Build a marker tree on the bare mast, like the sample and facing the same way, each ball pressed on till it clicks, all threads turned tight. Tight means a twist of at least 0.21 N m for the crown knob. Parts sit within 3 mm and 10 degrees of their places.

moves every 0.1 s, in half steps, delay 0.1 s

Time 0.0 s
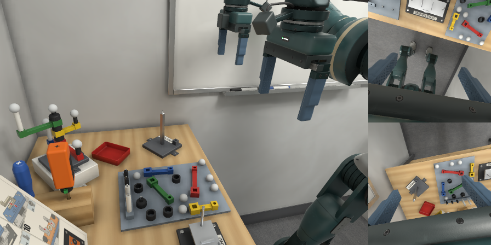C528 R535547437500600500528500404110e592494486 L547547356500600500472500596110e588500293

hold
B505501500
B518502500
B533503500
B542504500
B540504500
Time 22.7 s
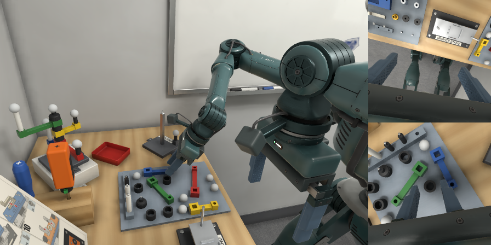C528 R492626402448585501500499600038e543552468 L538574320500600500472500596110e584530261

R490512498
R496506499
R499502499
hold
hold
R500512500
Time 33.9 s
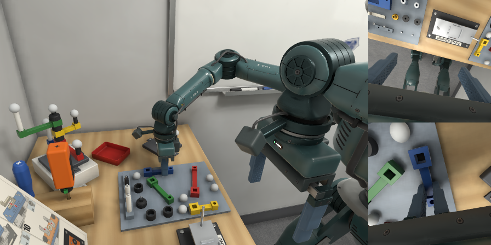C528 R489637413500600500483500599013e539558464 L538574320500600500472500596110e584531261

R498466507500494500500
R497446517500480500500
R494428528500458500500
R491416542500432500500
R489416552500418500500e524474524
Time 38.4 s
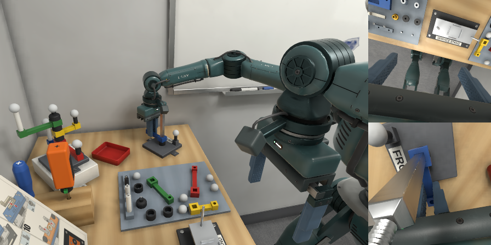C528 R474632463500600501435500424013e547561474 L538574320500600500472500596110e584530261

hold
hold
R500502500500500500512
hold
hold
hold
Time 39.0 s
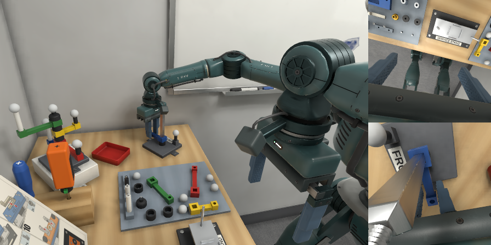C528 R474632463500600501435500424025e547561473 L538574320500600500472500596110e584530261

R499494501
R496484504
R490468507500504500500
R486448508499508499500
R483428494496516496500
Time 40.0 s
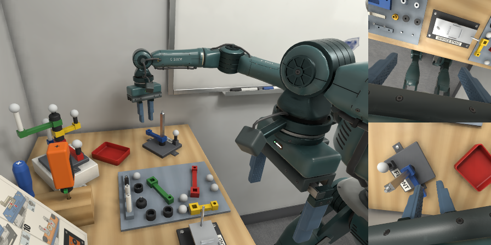C528 R471609445506599489413499451025e541553466 L538574320500600500472500596110e584530261

R519506381482548493500
R519514381480550494500
R519520381479550495500
R519522381477550497500
R517526383479550498500e499506499
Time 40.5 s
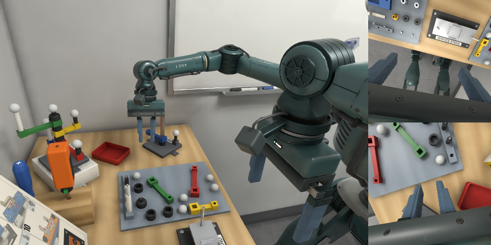C528 R476613412501595469400499495025e541555466 L538574320500600500472500596110e584530261

R517530386480548503500e494504494
R516532387482546504500e492502489
R517536389482542504500
R517536394484536504500
R517536405489530505500
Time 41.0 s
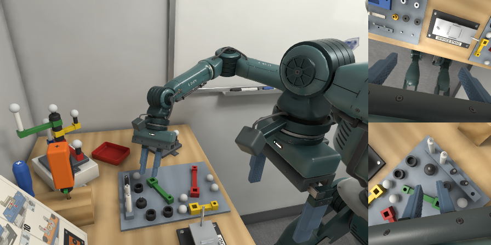C528 R480621382483589457406499535025e538556461 L538574320500600500472500596110e584530261

R514530422491524506500
R509526441493516504500
R506520458494510503500
R503514477
R503508489
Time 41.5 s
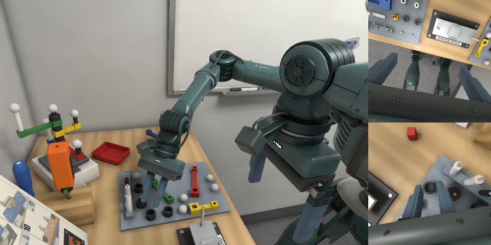C528 R483627367475586456412498548025e534557454 L538574320500600500472500596110e584530261

R500504497
hold
hold
hold
R500512500500500500513
R501524499499500499500
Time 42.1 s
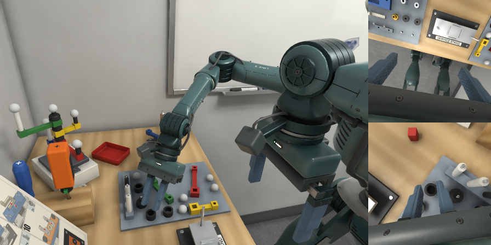C528 R483628367474586455412498547025e533557453 L538574320500600500472500596110e584530261

R500532497
R499532499
R500524500
R500514500
R500506500
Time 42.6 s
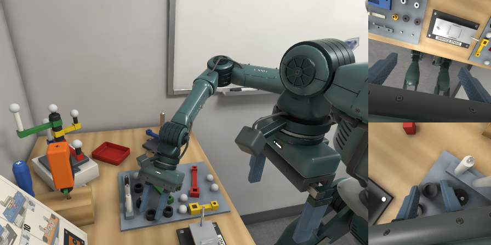C528 R483635366475586455412499547038e532561452 L538574320500600500472500596110e584530261

hold
hold
R500500500500500500462
hold
hold
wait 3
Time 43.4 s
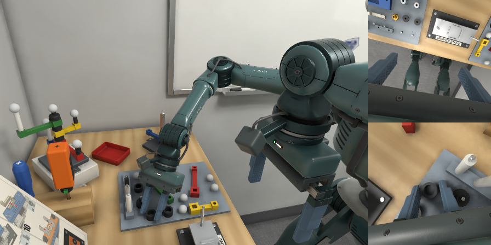C528 R483636366475586455412499547027e532561452 L538574320500600500472500596110e584530261

hold
hold
R500498500
R500488500
R500476506500502500500
R500462523500508500500e511472520
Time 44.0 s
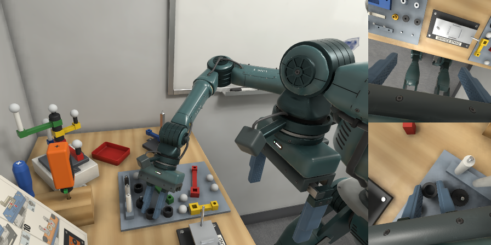C528 R483633367475586455412499548026e533560452 L538574320500600500472500596110e584530261

R501450544500516500500e519470534
R499438571500530500500e535468556
R499436590501544499500
R497434603501556499500
R497438609500564500500
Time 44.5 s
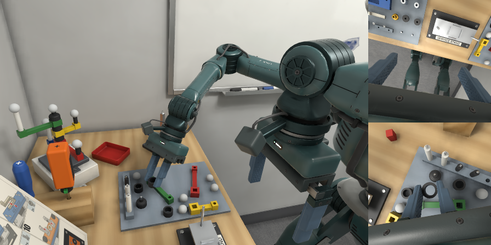C528 R482617387462586466432499574026e543552467 L538574320500600500472500596110e584530261

R497442612500568500500
R498444613501572499500
R498446616501574499500e543494539
R500450617501572499500e538494530
R502454620501570499500e536500529
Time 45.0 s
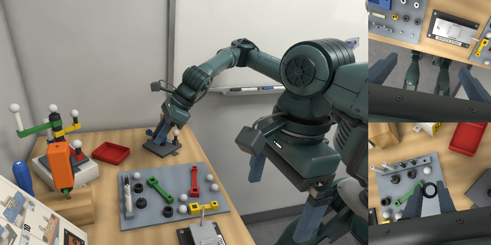C528 R482603414449586492485500599026e553551478 L538574320500600500472500596110e584530261

R504460622501568499500e532506525
R504468616503560500500e529510522
R504476608503550500500e527512519
R503488592501538499500e524512516
R502500574501526499500e522510514
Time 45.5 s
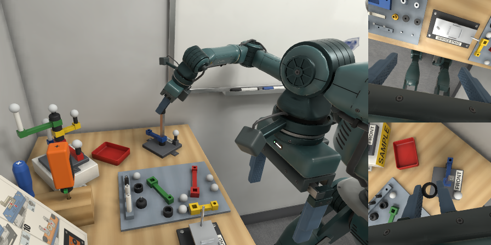C528 R484594447453586521541500591026e564554486 L538574320500600500472500596110e584530261

R502508551501514499500
R501512530500506500500
R500510514500504500500
R499504504
hold
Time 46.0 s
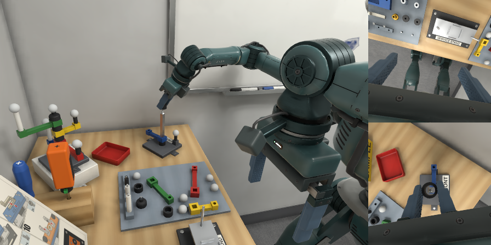C528 R484596455456586525548499588026e567556488 L538574320500600500472500596110e584530261

hold
R499504499501500501500
R500512497
R500518497
R500520500
R500518500
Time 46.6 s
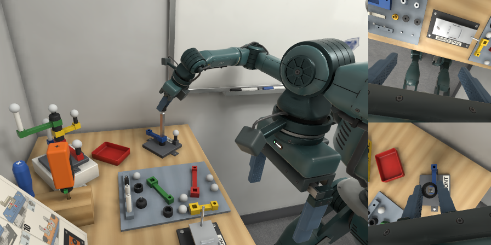C528 R484599454455585526548499588026e567556488 L538574320500600500472500596110e584530261

R500520500
R500538500
R500556500
R500572500
R500580500
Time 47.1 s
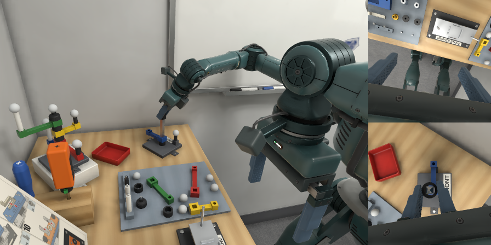C528 R484609454455585526548499588026e566558488 L538574320500600500472500596110e584530261

R499576501
R500562500
R500542500
R500522500
R500508500
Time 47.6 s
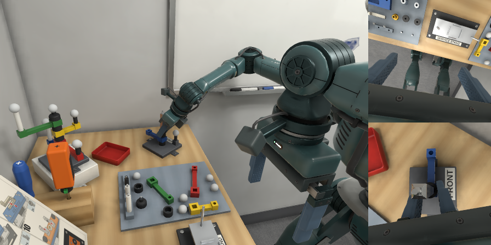C528 R484626455455585526548499588026e564560487 L538574320500600500472500596110e584530261

hold
hold
R500504500499500499512
hold
R500502500500500500500
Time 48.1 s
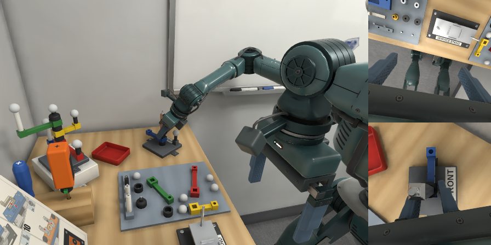C528 R484626454455586526548499588035e564560487 L538574320500600500472500596110e584530261

hold
R503494497
R509486494
R517474489
R526460481
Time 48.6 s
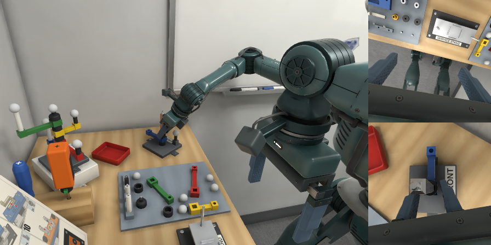C528 R486624453455585526548499588038e566560487 L538574320500600500472500596110e584530261

R533444462500490500500
R535432441500476500500
R535436424500454500500
R530450413500434500500
R527468410500422500500
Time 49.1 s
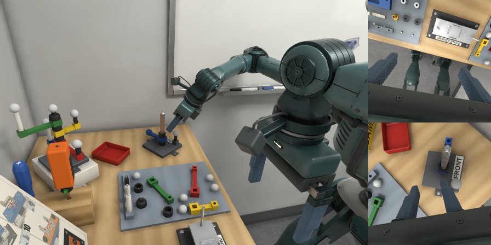C528 R494608436449585510517499598038e570560489 L538574320500600500472500596110e584530261

R525486411500418500500
R525502414500416500500
R525512420499416499500
R525520423499418499500
R528530425499418499500e482490490
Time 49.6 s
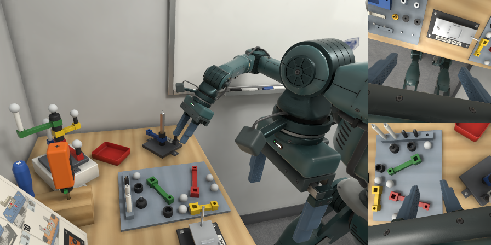C528 R501608414457586471443499582038e570560489 L538574320500600500472500596110e584530261

R531536428500418500500e473486484
R531542431499418501500e462486478
R531548434500422500500
R531550440500430500500
R528548448499442499500
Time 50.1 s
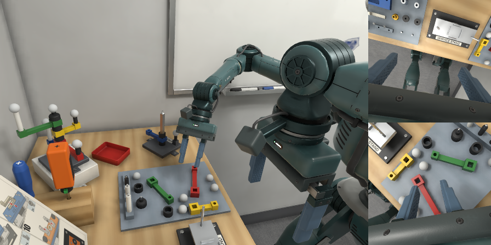C528 R510620395487586450403499524038e559557483 L538574320500600500472500596110e584530261

R522542459499460499500
R516532471499476501500
R509518483499488501500
R504508493500494500500
hold
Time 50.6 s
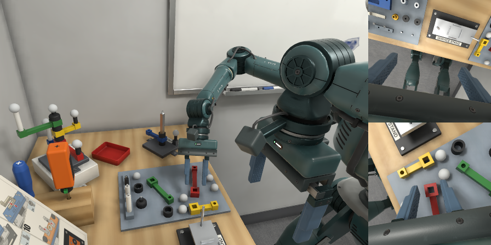C528 R513628388499585448400500502038e552558478 L538574320500600500472500596110e584530261

hold
R500500500
hold
R501504501
R500508503501502501500
R499512504
R500514503500502500500
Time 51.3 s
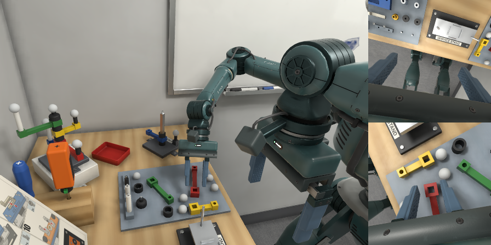C528 R513629389498586449400499503038e552558478 L538574320500600500472500596110e584530261

R501516501
R500520500
R500522500
R500522500
R500518500
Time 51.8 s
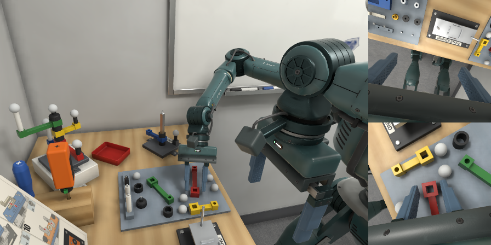C528 R513634389498586449400499503038e551560477 L538574320500600500472500596110e584530261

R500512500
R500506500
hold
hold
R500500500500500500462
hold
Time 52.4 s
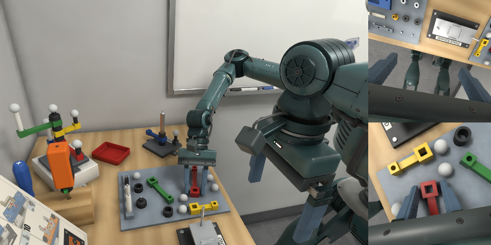C528 R513636389498586449400499503037e551560477 L538574320500600500472500596110e584530261

hold
hold
R500498500
R500488500
R500474500500502500500e503486500
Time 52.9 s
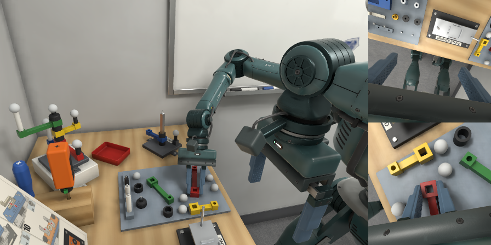C528 R513636389498586449400499503025e551560477 L538574320500600500472500596110e584530261

R499452501500508500500
R496432507500518500500
R486414522501544499500
R474406539501572499500
R467416555500584500500
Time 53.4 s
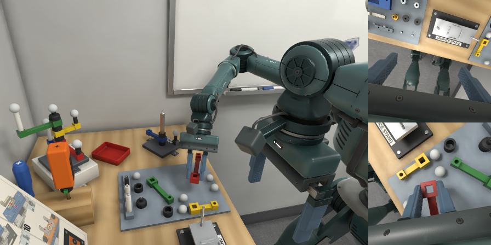C528 R511618392485586451404500528025e559556483 L538574320500600500472500596110e584530261

R464432566500590500500
R462448573500590500500
R462458576500590500500
R463464580500592500500
R463470583501594499500e493484496
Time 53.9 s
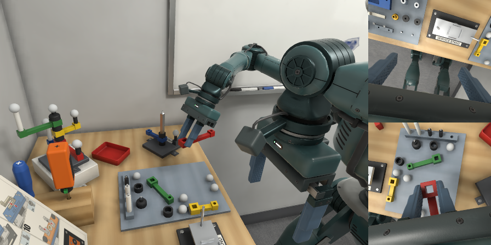C528 R501602411453586478457500590025e566557488 L538574320500600500472500596110e584530261

R463474586501592499500e486480491
R465478587503590500500e480482488
R466482591503588500500e479484487
R467486593500580500500e483480486
R470494582500564500500e489488491
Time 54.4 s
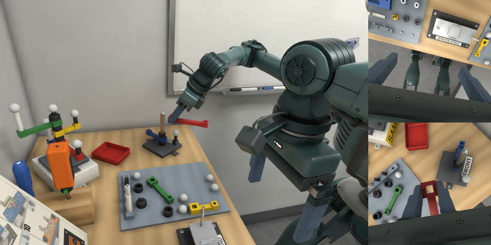C528 R492596435452586520538500593025e563552485 L538574320500600500472500596110e584530261

R473500570501548499500
R482508551501530499500
R488508531500514500500
R494506514
R499502504500502500500
